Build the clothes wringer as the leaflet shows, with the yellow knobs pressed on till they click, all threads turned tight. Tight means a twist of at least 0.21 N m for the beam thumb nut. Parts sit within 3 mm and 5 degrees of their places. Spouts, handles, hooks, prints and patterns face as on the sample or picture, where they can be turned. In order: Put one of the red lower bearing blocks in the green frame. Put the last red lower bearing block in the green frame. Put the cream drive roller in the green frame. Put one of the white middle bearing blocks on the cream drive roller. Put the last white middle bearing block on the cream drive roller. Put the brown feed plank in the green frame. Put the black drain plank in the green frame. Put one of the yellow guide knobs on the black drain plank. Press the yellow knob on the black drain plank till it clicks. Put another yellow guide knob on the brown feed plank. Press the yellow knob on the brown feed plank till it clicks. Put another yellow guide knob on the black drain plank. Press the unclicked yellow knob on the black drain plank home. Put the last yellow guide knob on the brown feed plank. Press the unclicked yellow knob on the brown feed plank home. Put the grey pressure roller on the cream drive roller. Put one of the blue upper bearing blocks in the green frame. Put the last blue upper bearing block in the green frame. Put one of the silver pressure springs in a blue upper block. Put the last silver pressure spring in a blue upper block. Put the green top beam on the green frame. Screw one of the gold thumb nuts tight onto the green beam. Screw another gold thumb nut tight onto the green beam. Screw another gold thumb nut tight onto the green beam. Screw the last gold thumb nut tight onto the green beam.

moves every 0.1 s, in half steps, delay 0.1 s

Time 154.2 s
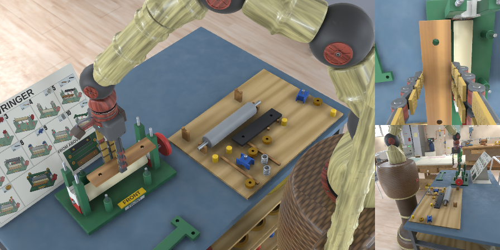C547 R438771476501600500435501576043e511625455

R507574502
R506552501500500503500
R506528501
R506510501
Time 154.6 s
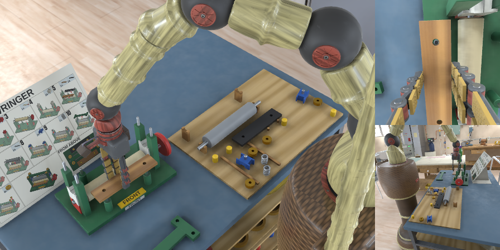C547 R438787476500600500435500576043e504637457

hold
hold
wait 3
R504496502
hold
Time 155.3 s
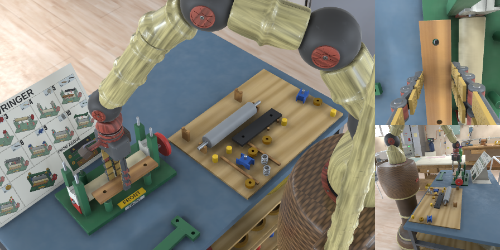C547 R439787476500600500435500576043e504637457

hold
hold
R503500500
R503504500
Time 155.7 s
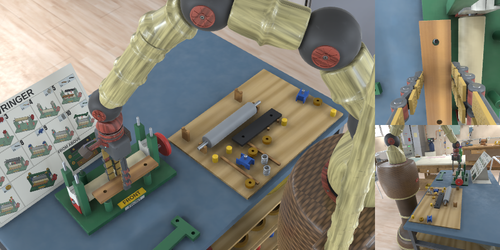C547 R439787477500600500435500576043e504637458

R504506499
R503506500
R503504500
R503504500
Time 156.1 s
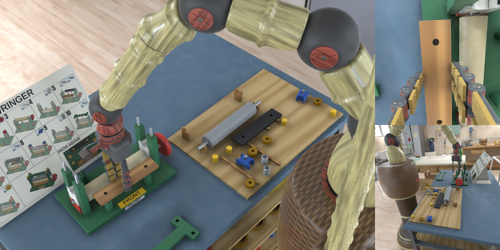C547 R439790477500600500435500576043e503638458

hold
hold
hold
hold
R504508499
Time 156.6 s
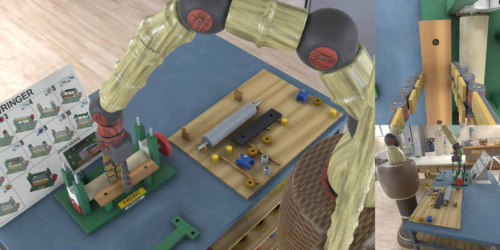C547 R439790477500600500435500576043e503639458

R503520500
R503524500
R503516500
hold
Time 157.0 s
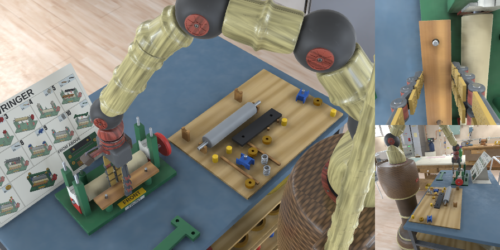C547 R439795477500600500435500576043e501642458

R504498499
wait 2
R504500499500500500510
R504500499500500500507
hold
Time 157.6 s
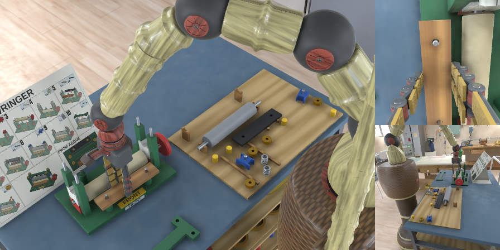C547 R439795477500600500435500576043e501642458

hold
hold
hold
R503492500
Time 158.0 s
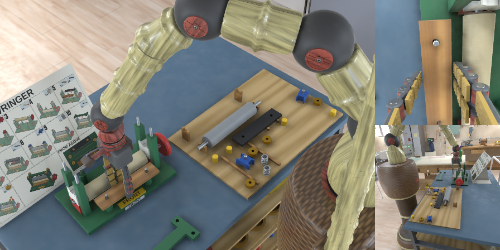C547 R439796477500600500435500576050e501643458

R503480500
R503462500
R503436500
R503412500
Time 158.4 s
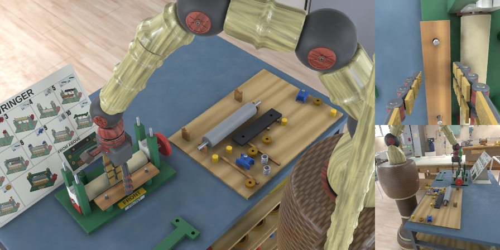C547 R439791477500600500435500576050e502640458

R500390500
R503376500
R508370504
R520378512
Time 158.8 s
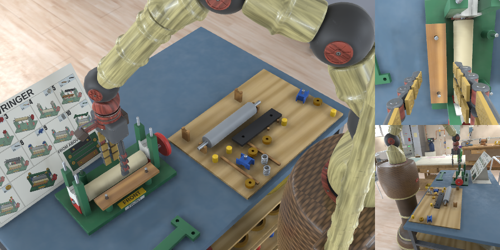C547 R439768477499600500435500576050e511626455

R550418534
R585466557499498498500
R603506571
R605524572
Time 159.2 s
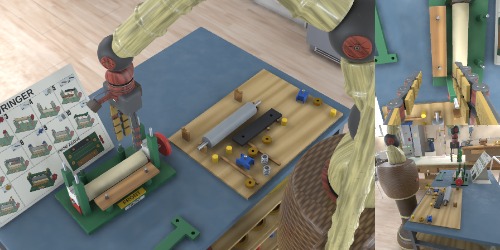C547 R451754485499600500434500575050e523614456

R603532571500498500500
R604534568
R604534568500498500500
R604534568
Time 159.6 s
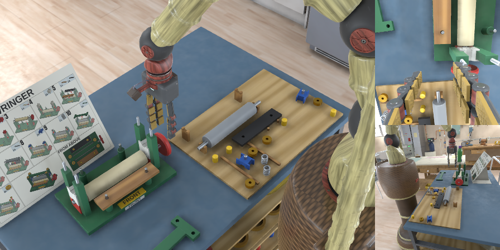C547 R473762500499600499434500575050e532613465

R604534568500498500500
R605536570
R605536570500498500500
R604534568
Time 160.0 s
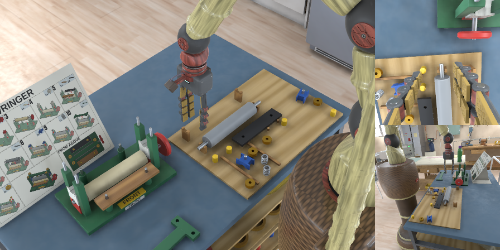C547 R495769515498600498433500574050e539614475

R604534568500498500500
R602534569
R605536570
R603534571502498499500
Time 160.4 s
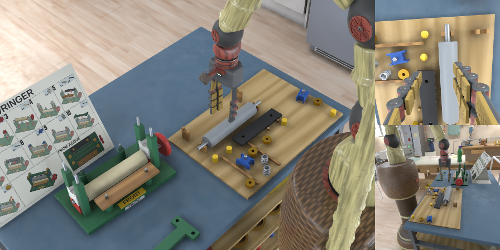C547 R519778532497600497432500573050e550619489

R602536569
R602536569500498500500
R604536568
R602534569
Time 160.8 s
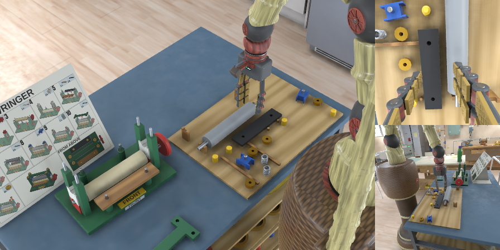C547 R538785545496600496431500572050e558624499

R593536561
R578536552
R553534534502498499500
R529528520
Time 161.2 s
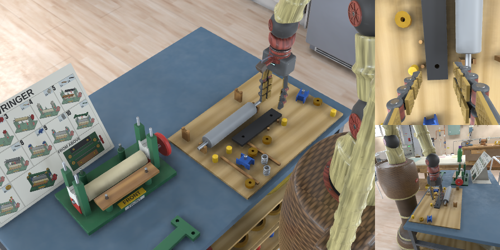C547 R556793558496600496431500572050e569632510

R511516507
hold
hold
hold
